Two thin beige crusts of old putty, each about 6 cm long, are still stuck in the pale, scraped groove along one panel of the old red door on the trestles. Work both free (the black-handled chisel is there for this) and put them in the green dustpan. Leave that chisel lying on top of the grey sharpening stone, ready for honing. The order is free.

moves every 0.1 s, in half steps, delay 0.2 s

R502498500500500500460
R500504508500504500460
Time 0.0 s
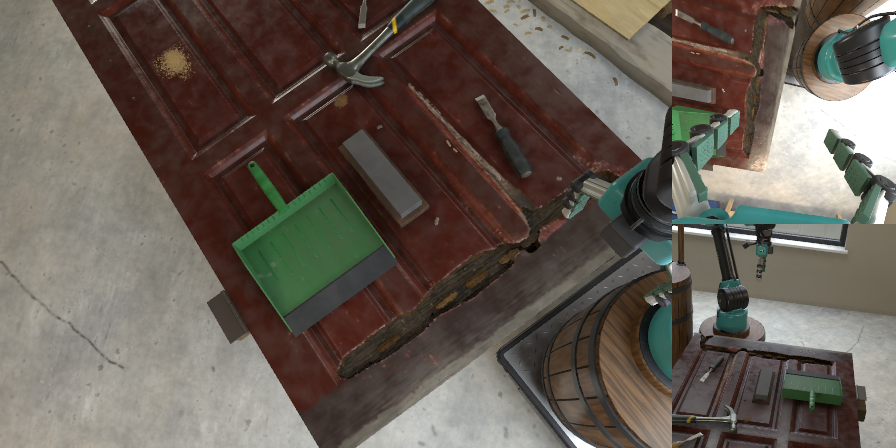C568 R554661291500600500556500417116

R498512519500512500460
R495520534500522500500
R494526546500530500460
R491532553500534500460
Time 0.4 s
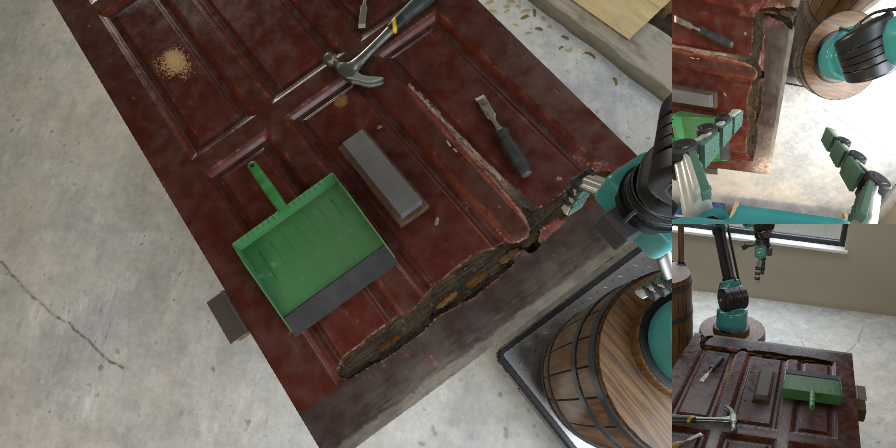C568 R553663294500600500550500414104

R491532553502534500460
R492532555502534500472
R492534555502536500500
R494534555502536500500
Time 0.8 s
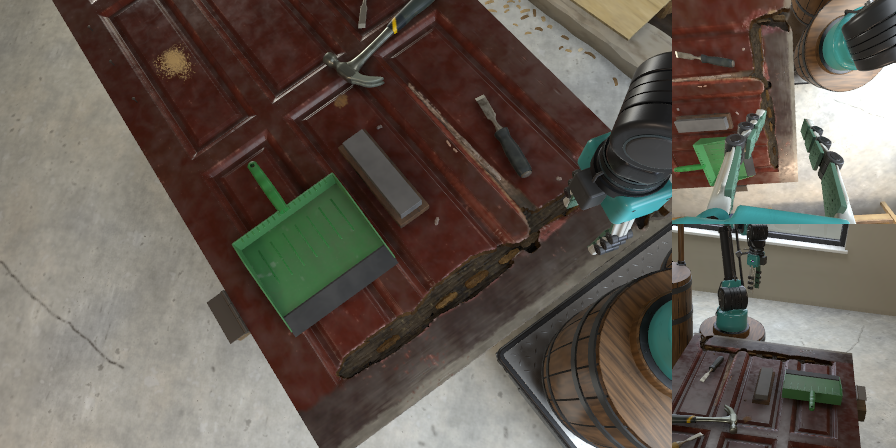C568 R551671305500600499527499404047

R494532555502536500500
R492532555502536500500
R491534553502534500500
R491532553502534500500
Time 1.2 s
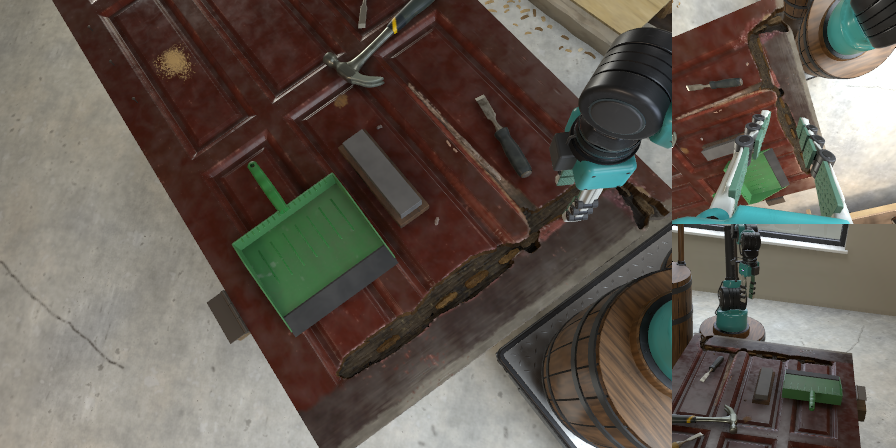C568 R549679317500600499499499400042

R492532555502536500500
R492534555502536502500
R493534553502534502500
R493532553502534500500
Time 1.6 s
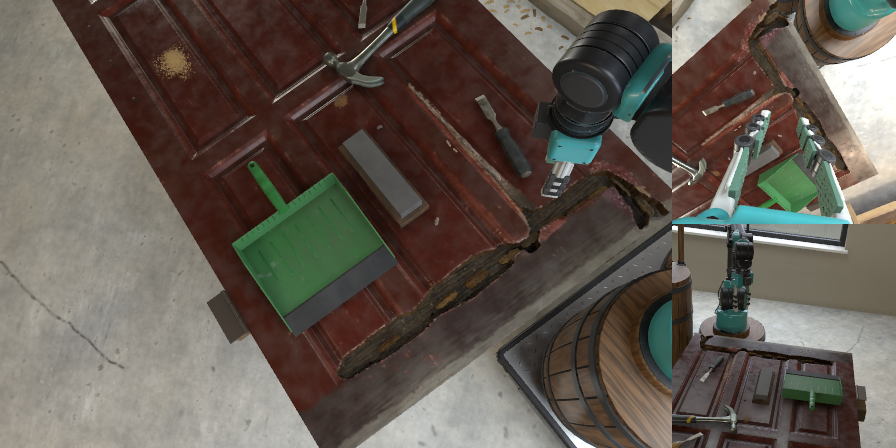C568 R547687330500600499472499404042

R491532553502534500500
R491532553500536500500
R494532555500536500500
R494532555502534500500
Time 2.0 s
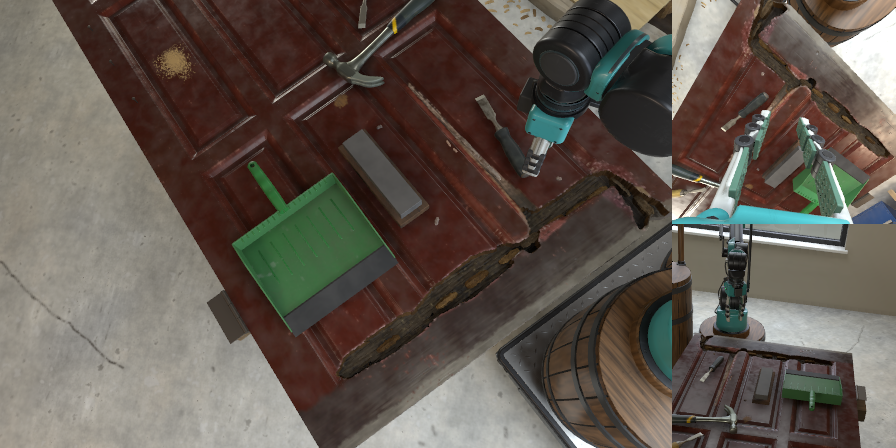C568 R545695342500600500448500415042

R493532553502534500500
R493532553502536500500
R491532553500536500500
R491532553500534500500
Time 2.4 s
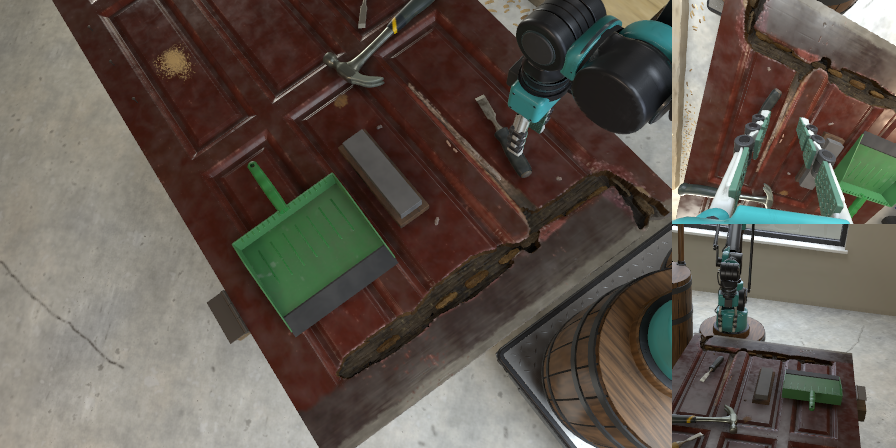C568 R543703354500600500427500432042

R494534555502534500500
R494540555502532500500
R492552557500526500500
R492560555500516500500
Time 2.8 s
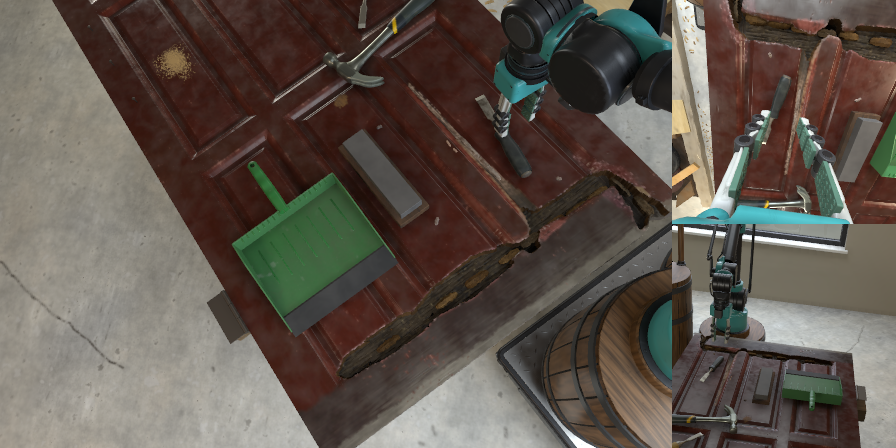C568 R541711366500600500411500454042

R493564549
R494556538
R496542530502500502500
R500524518
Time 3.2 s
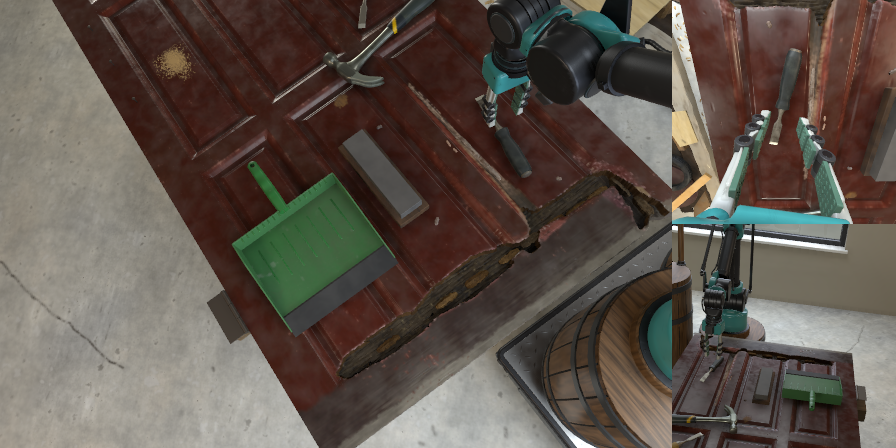C568 R539725378500600499407500463042

hold
R502498500
hold
hold
hold
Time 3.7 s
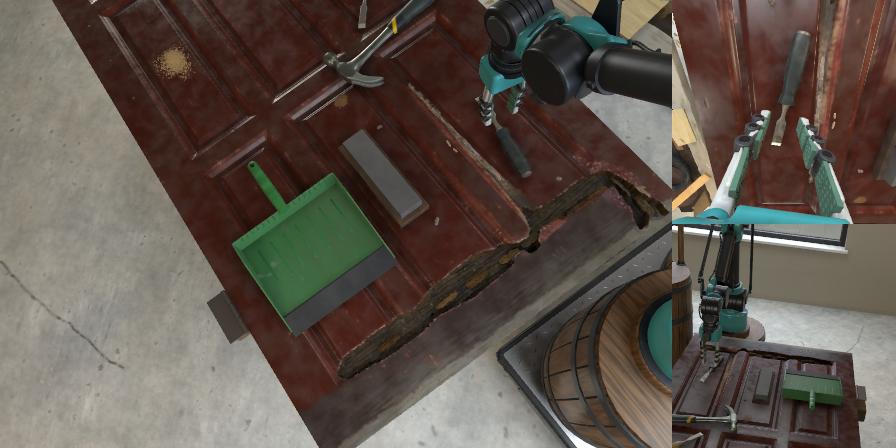C568 R538730381500600500407500463042

hold
R502494498
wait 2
R502500500
R502516498
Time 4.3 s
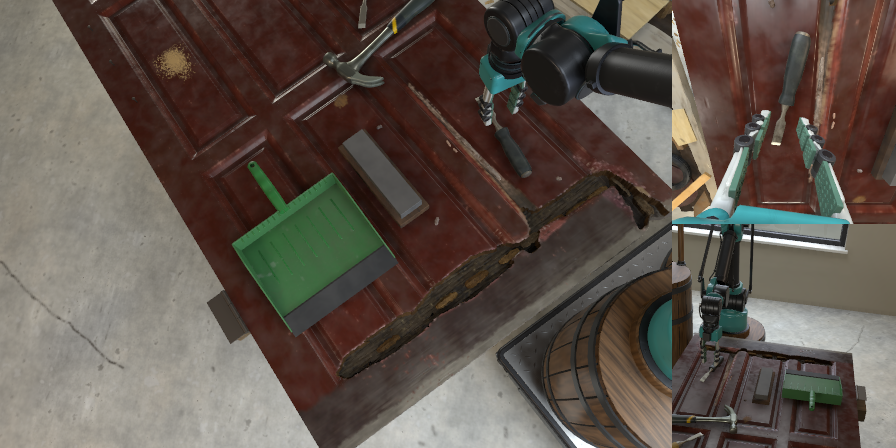C568 R538729381500600500407500463042

R501532496500502500500
R501540496
R502540498500502500460
R502534498500500500460
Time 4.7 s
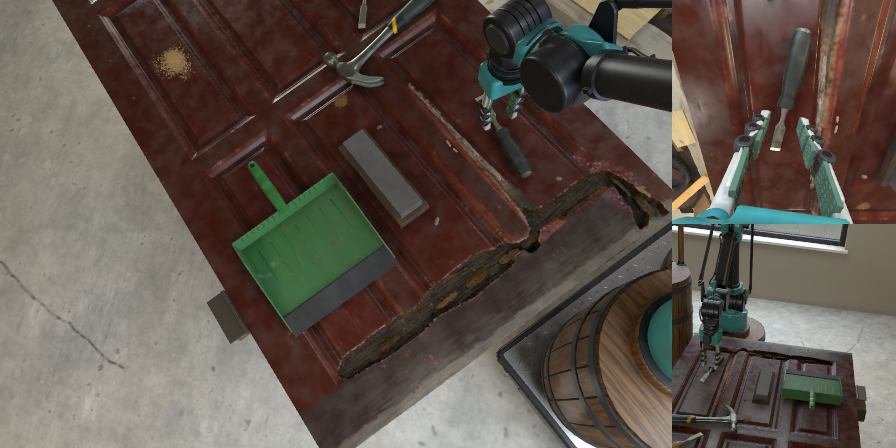C568 R538735381500600500407500464042

R502524498500500500460
R502510500
R502500500500500500467
hold
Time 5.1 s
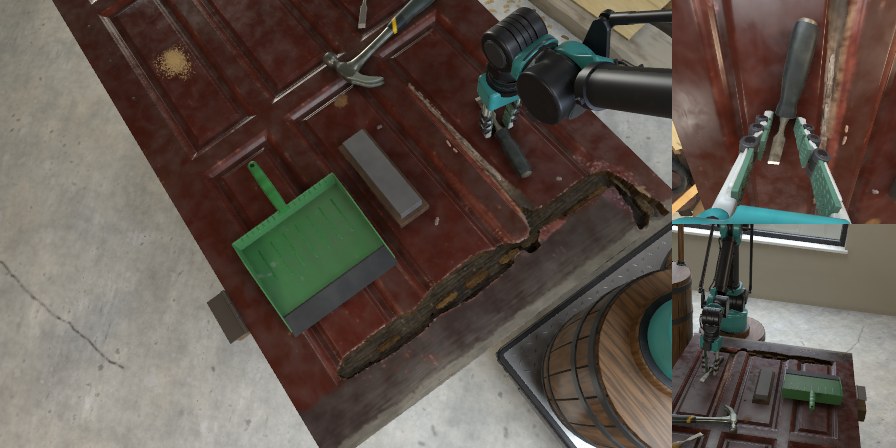C568 R538742380500600500407500464027

hold
hold
hold
R502474500
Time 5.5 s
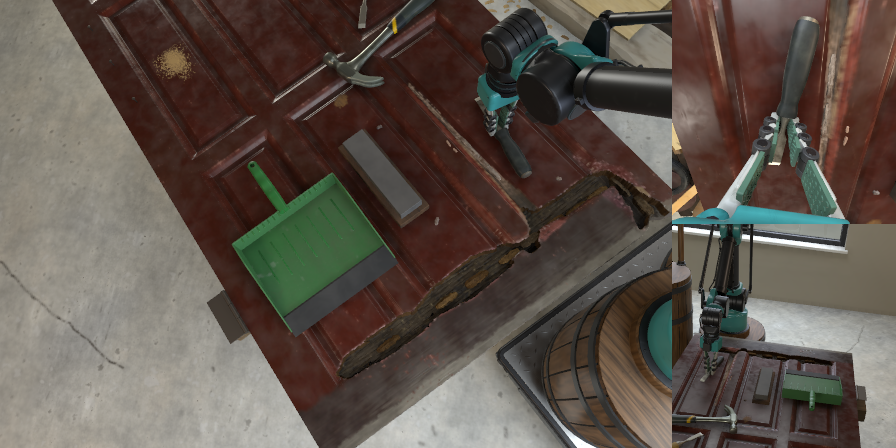C568 R538742380500600500407500464013

R500450498498502500500
R494444493494512501500
R485454489491522504500
R479472488487528505500
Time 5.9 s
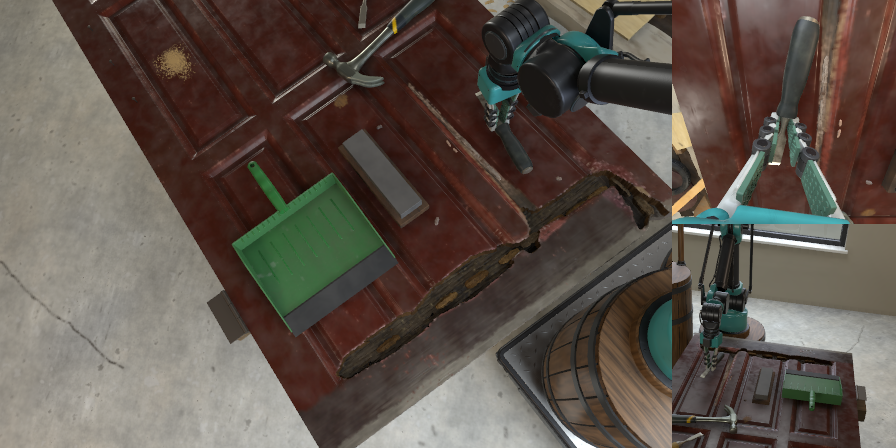C568 R538735380500600499406499466013

R478490484483530506500
R478498484483532506500
R478500484483534506500
R478498482483532506500
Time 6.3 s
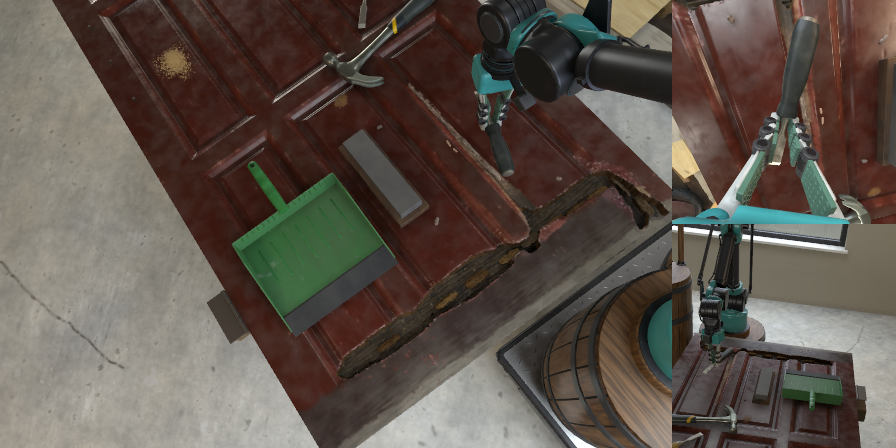C568 R533731377495599489401494488013

R478498482483532506500
R478498484483532506500
R476498485483532506500
R476496485483532506500
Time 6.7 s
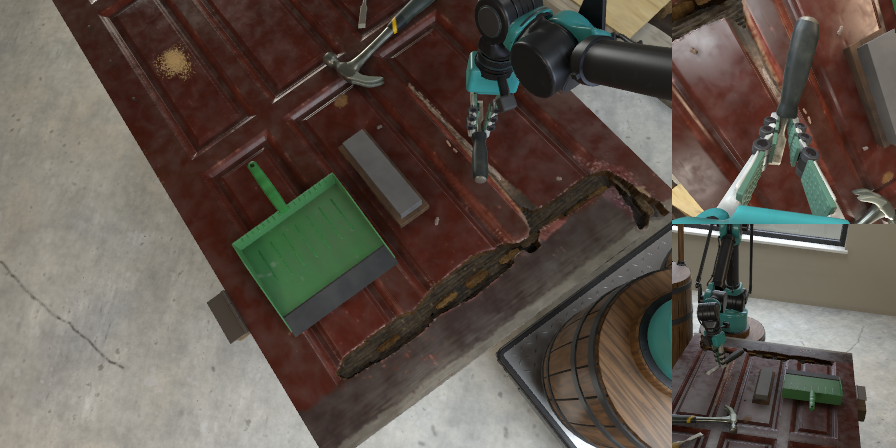C568 R528731374487597478401490514013

R478496484485532505500
R478498484485534505500
R476498485483534506500
R476498485483532508500
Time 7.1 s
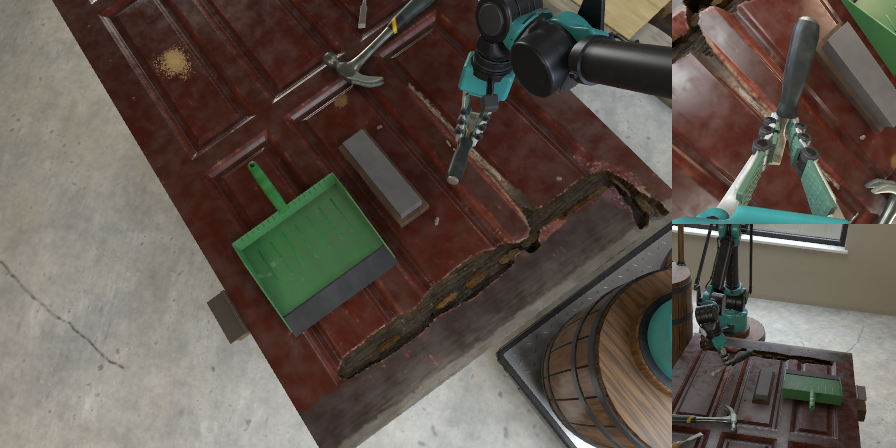C568 R522731370477593471409490539013

R478498484483532508500
R478496484483532506500
R476496485483532506500
R476498485485532505500
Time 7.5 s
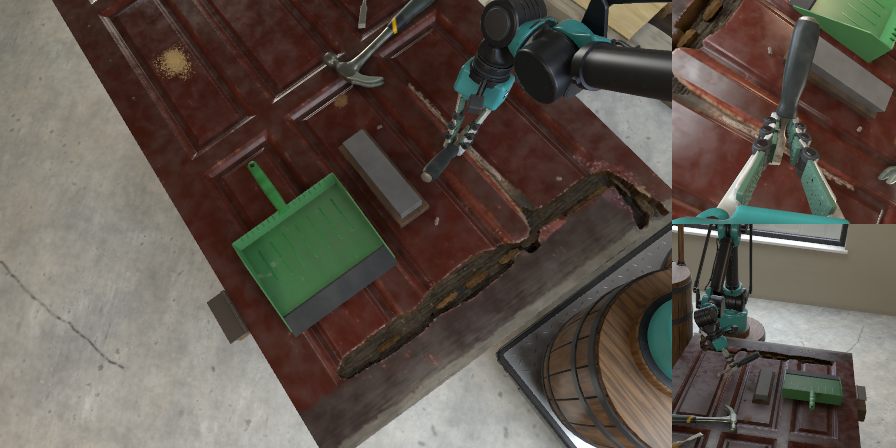C568 R517732367465588467422493562013

R480498486485530505500
R485496489487524505500
R490496492493516504500
R495496495497508503500
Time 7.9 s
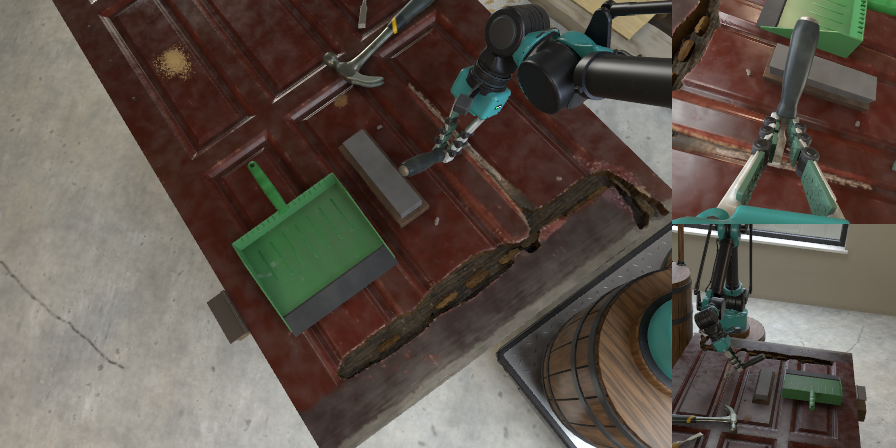C568 R512732364455582466439499579013

hold
hold
hold
R507510505
R510524510
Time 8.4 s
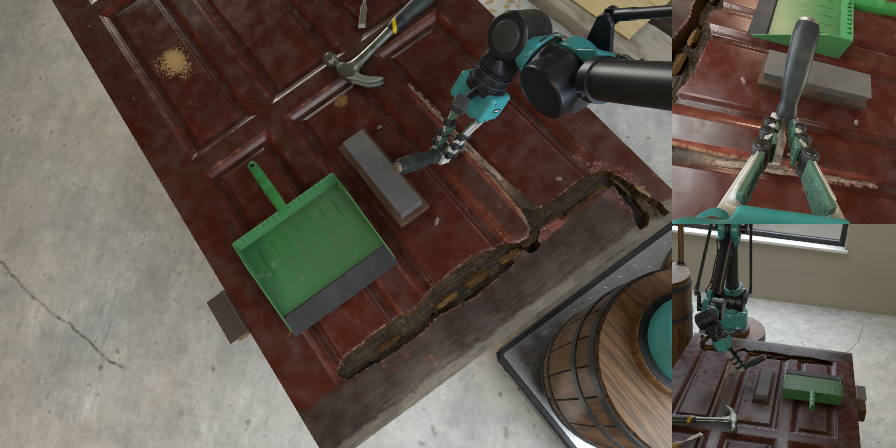C568 R510732363451581467443500582013

R512522510
R516514509
R523512511
R521510512
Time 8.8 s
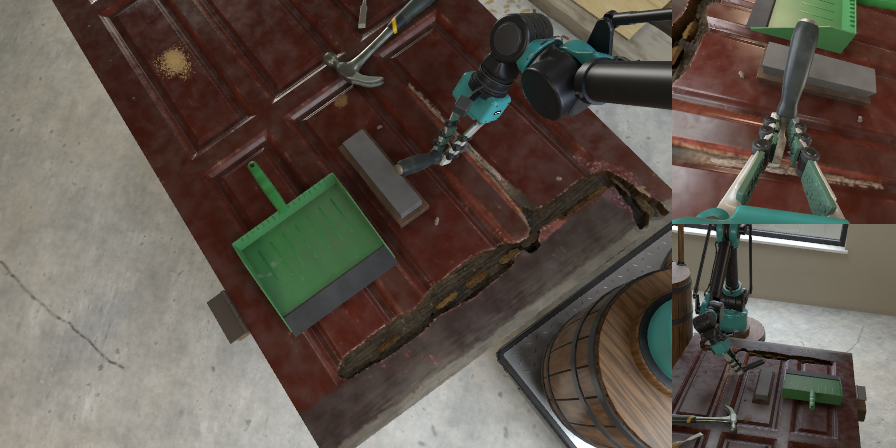C568 R511735364450580466443500582013

R519508512
R519508512
R521510512
R511504504
